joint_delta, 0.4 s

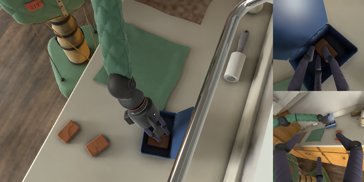R joints 35 19 20 96 62 77 32, 516 -247 296, 36 92 -18, 93 -34 10, 102. L joints 1 62 38 23 112 -35 83, 825 223 35, 56 30 -77, 61 -78 13, 28. Torso joints 328. Camera 916 115 802, -32 11 -94, 36 93 -2

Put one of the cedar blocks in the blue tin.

R500500500500500501500500 L489588405473540483461500
